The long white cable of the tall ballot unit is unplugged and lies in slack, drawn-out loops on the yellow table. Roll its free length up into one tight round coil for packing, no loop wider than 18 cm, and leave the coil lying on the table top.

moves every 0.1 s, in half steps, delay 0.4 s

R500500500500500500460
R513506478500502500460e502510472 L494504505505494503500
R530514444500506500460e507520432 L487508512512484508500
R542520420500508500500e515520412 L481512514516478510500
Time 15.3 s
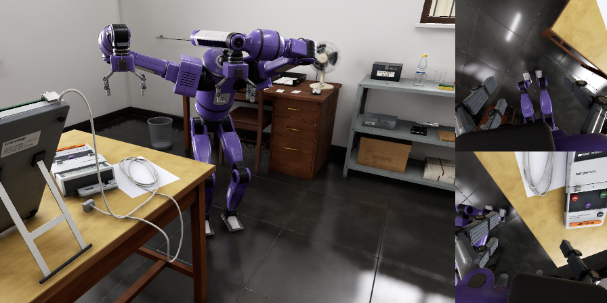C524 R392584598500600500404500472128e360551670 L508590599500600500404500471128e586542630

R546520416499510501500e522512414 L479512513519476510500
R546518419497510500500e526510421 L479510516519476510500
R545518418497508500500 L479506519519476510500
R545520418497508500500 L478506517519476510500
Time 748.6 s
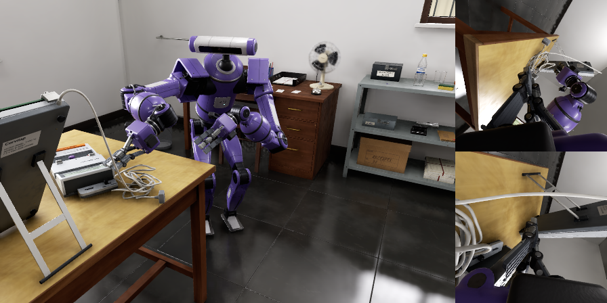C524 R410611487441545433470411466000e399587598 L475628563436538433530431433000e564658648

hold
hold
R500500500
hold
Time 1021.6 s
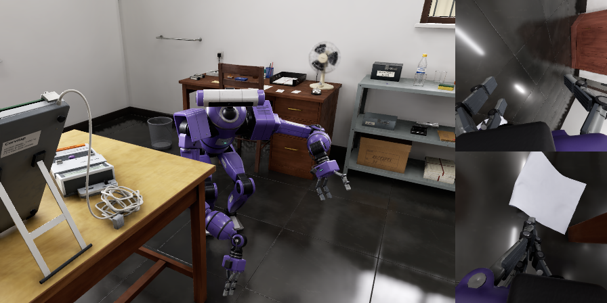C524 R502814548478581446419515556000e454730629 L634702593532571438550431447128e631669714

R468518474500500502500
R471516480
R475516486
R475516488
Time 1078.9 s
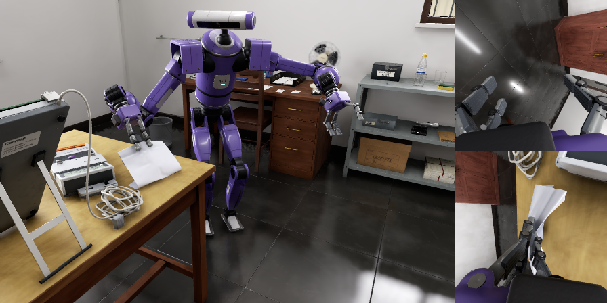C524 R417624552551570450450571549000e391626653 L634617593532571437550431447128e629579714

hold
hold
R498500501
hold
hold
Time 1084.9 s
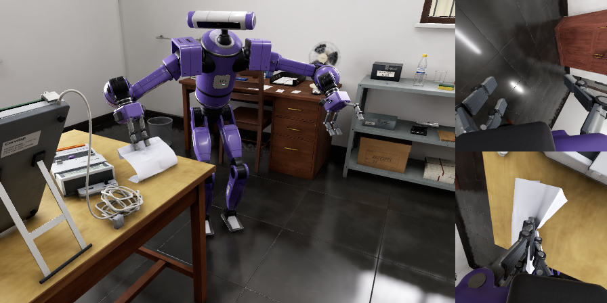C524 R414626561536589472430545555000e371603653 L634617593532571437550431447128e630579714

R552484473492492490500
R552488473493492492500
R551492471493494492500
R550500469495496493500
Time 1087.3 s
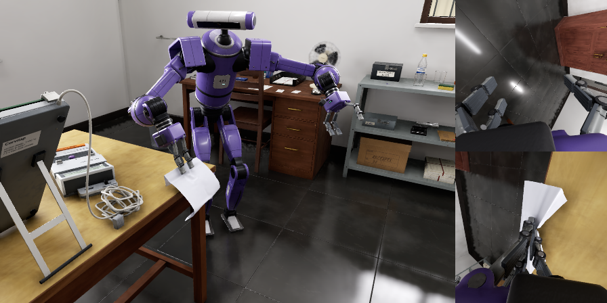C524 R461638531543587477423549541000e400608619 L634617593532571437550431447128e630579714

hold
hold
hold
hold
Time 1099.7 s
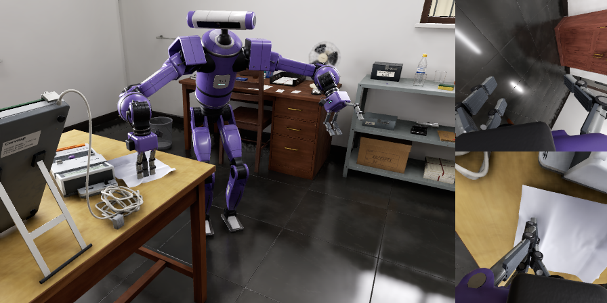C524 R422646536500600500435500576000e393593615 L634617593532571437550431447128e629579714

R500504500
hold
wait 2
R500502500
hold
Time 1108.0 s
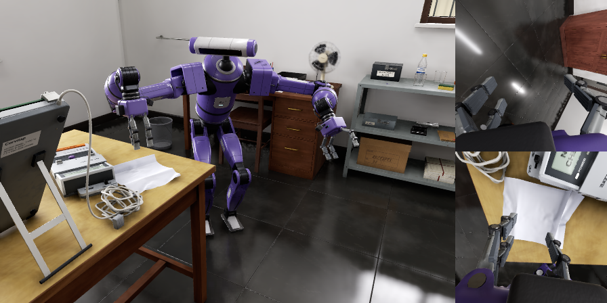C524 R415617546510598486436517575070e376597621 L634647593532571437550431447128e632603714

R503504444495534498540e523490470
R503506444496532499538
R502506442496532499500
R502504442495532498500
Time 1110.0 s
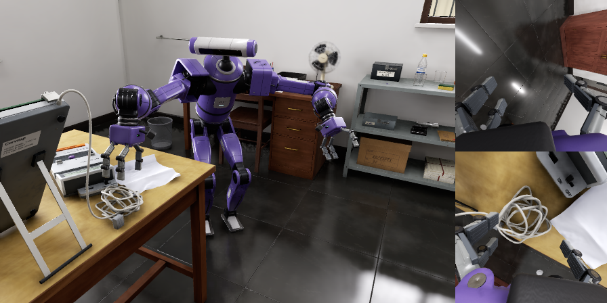C524 R417627494493597477530524592128e415590589 L634647593532571437550431447128e632603714

R498500501499500503500
hold
hold
R499510498
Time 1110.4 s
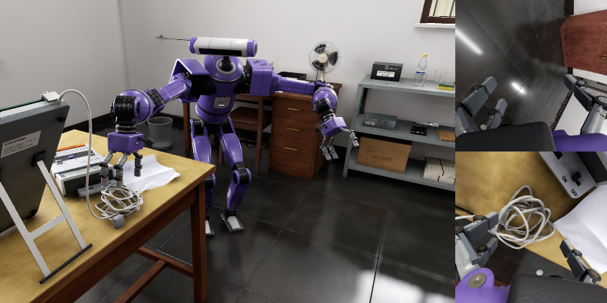C524 R417631492494598479531522593128e421589587 L634647593532571437550431447128e632603714

R499520498
R500524500
R502524499502500499500
R500522500
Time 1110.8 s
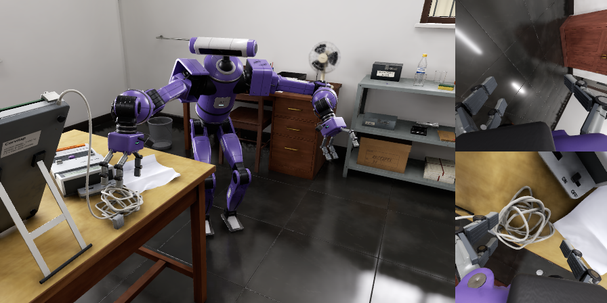C524 R417631492493597479531522593128e420590587 L634647593532571437550431447128e632603714

R500522500
R500524500 L500500500
R499524498
R501522497
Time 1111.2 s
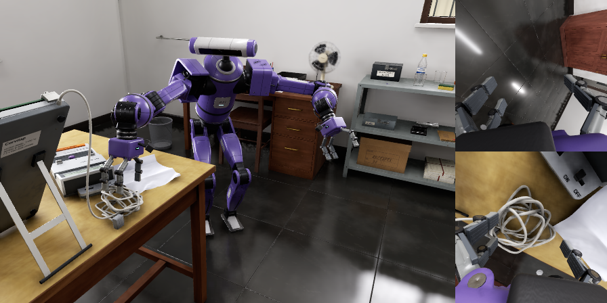C524 R417637491493598480531521593128e421592587 L633647593532571437550431447128e632603714

R500522500502500499500
R500522500
R500522500
hold
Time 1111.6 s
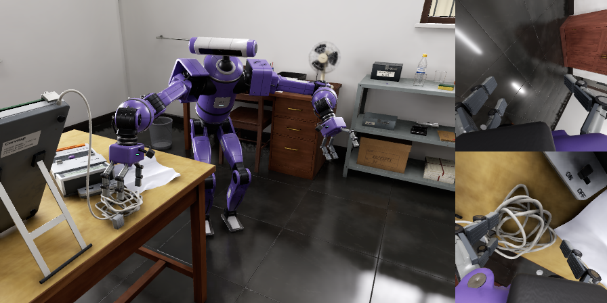C524 R417642491493598480531521593128e421594587 L634647593532571437550431447128e632603714

hold
R502500499
hold
hold
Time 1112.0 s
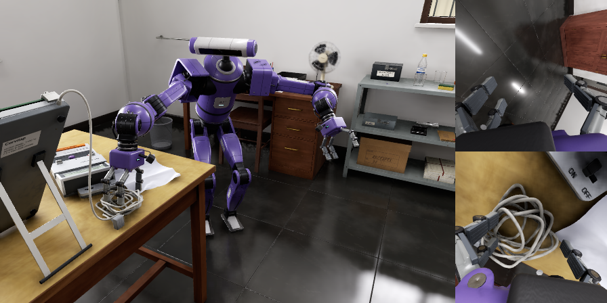C524 R416646491493598481531521593128e422596587 L634647593532571437550431447128e632603714

hold
R499498498500500500476
R498494494498500501500
R498492494
R498492494496500501500
R497492492
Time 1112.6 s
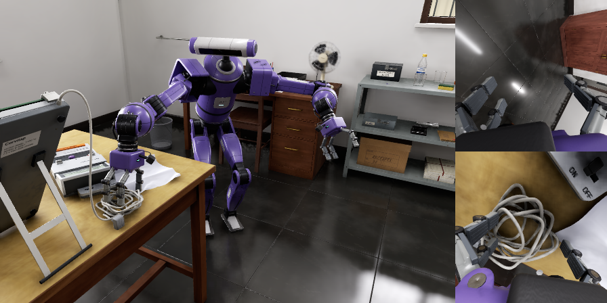C524 R417646491493598480531521593128e422596587 L634647593532571437550431447128e632603714

R497494492496500501490
R497496492496500499490
R497498492496500501490 L500500500
R497498492496500501490
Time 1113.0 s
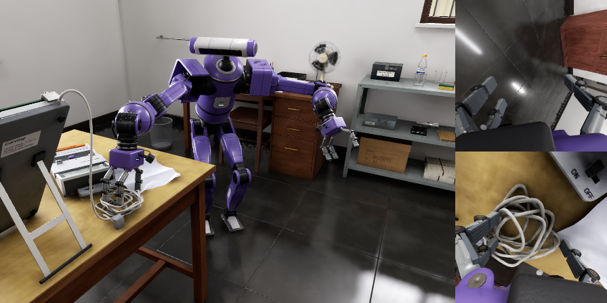C524 R416645490493597479531523592122e422595587 L634647593532571437550431447128e632603714

R500498494496500501490
R496496495496500501490 L500500500
R495498493496500501490
R498500494498500501490
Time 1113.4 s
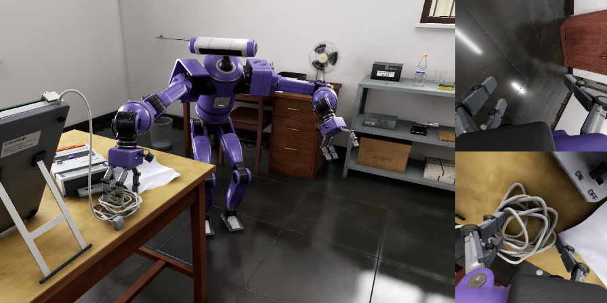C524 R416643489492597476531525592112e422595587 L634647593532571437550431447128e632603714

R501500497500500500490
R500500500500500500490
R500500500500500500494
hold
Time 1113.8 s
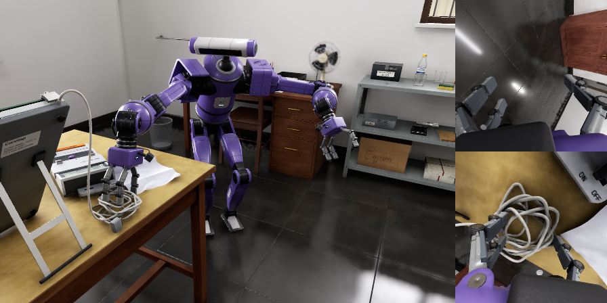C524 R415643487491596474530528591102e421595587 L634647593532571437550431447128e632603714

hold
hold
hold
hold
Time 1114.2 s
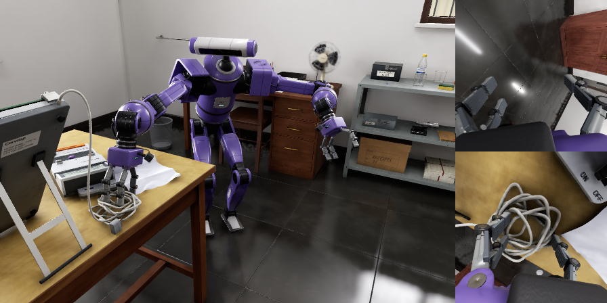C524 R415643487491596473531528591093e422595587 L634647593532571437550431447128e632603714

hold
R501502504502500499524
R502504506
R503504508504500499500
R503504508
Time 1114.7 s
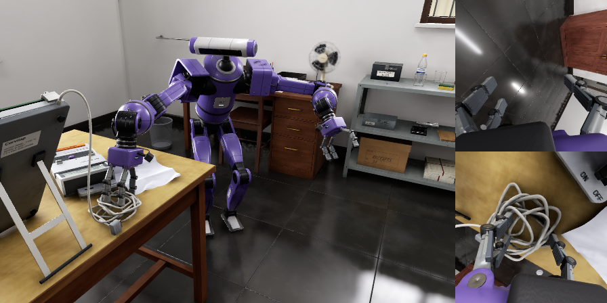C524 R415642487491596473531528591084e422595587 L634647593532571437550431447128e632603714

R503504508504500499500
R501502508504500499500
R502488506
R501474504
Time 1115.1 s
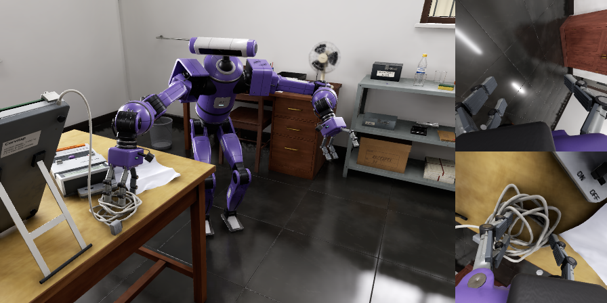C524 R416643488492597475531526591090e421595587 L634647593532571437550431447128e632603714

R501466502
R501466504
R501466504
R501466502
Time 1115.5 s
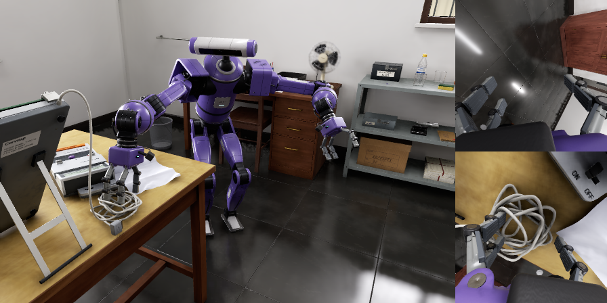C524 R416643490492597477531524592108e421595587 L634647593532571437550431447128e632603714

R501468502
R501468504
R501466504e497476499
R501470504
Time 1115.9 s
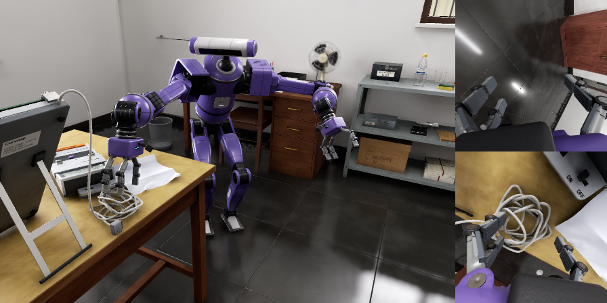C524 R416634490492597477531524592108e420592587 L634647593532571437550431447128e632603714

R499482503
hold
hold
R500500500
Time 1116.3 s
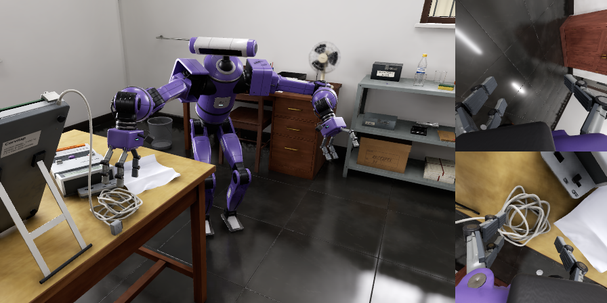C524 R417627491492597477531524592108e420588587 L634647593532571437550431447128e632603714

R500498500500502500520
R493488505499512496500
R486478509498524494500
R483472513495528493500
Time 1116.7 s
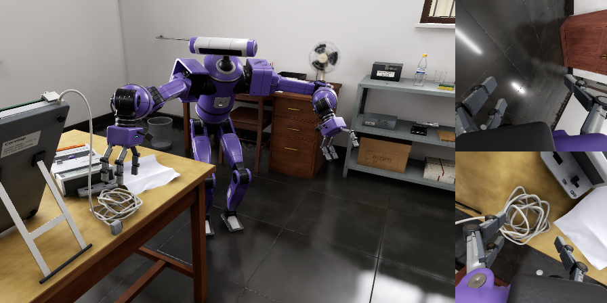C524 R416626491492597477531524592108e420587587 L634647593532571437550431447128e632603714

R485472512495530493500
R483474511495530493500
R484472510495528493500
R483472511495528493500
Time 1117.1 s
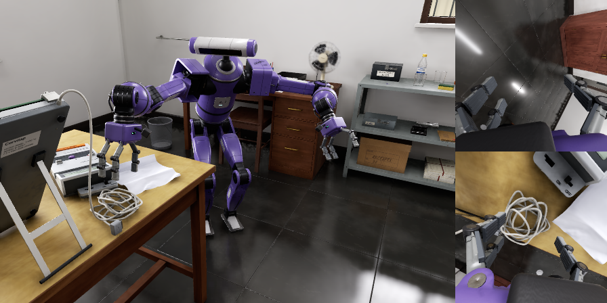C524 R415622492492597477543524587112e419586587 L634647593532571437550431447128e632603714

R484474510495528493500
R492486507499518496500
hold
hold
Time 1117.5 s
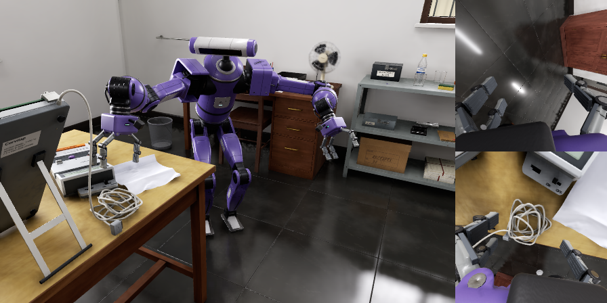C524 R411617494492596475560525576128e414586589 L634647593532571437550431447128e632603714

R513496525501490502500
R527490552501480504500
R532486565501476504500
R532488565501478504500e447518534
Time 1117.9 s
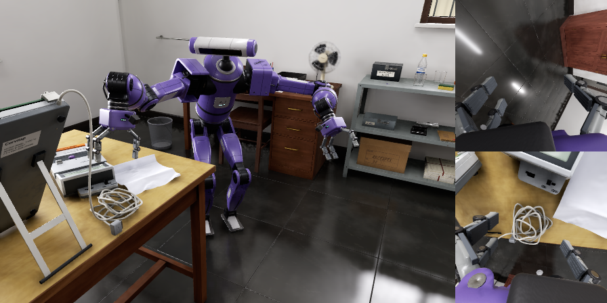C524 R409613496491596474570524567128e412585590 L634647593532571437550431447128e632603714

R532490563503478503500e454510532
R532488563503476503500e456496531
R533488562503476503500e455480534
R533488562503478503500e452464539
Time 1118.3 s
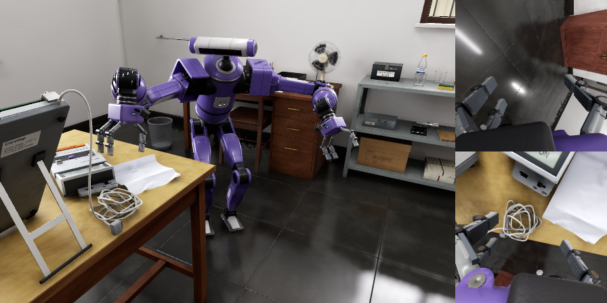C524 R415611507492596473560527575128e404591595 L634647593532571437550431447128e632603714

R533488562503478503500e458458537
R532488565505476502500e467462531
R532488565505476502500e472474529
R532490563503478503500e477478525
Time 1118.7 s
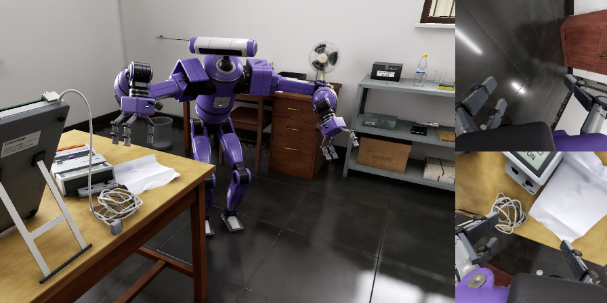C524 R422608520493596472545528584128e393590602 L634647593532571437550431447128e632603714

R533488562503478503500e478464527
R534488564503476503500e481462528
R534486564503476503500e484470525
R530490559503478503500
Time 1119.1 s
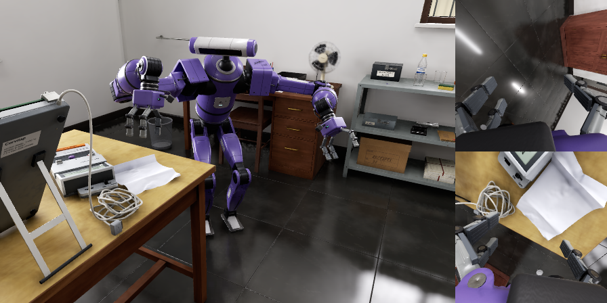C524 R429606534494596472529528591128e385583610 L634647593532571437550431447128e632603714

R519494536
R507498512502496499500
hold
hold
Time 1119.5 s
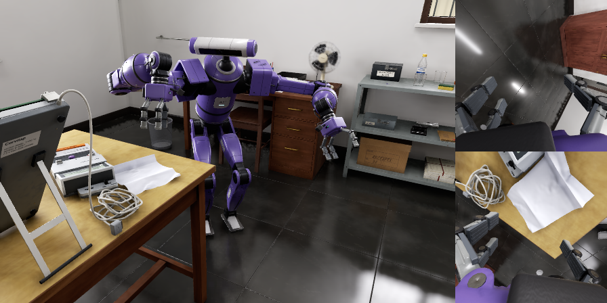C524 R436603548495596472513528595128e380576616 L634647593532571437550431447128e632603714

hold
hold
hold
hold
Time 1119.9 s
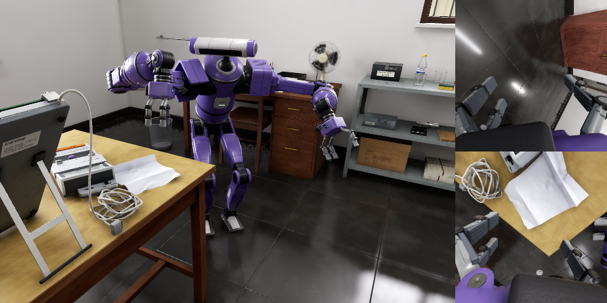C524 R437603551496596472509528596128e379574618 L634647593532571437550431447128e632603714

hold
hold
hold
hold
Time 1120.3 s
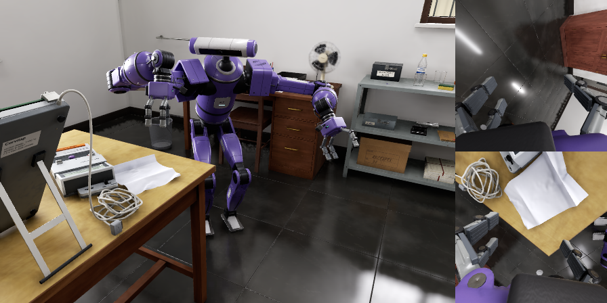C524 R437603551496596473509528596128e379574618 L634647593532571437550431447128e632603714

hold
hold
hold
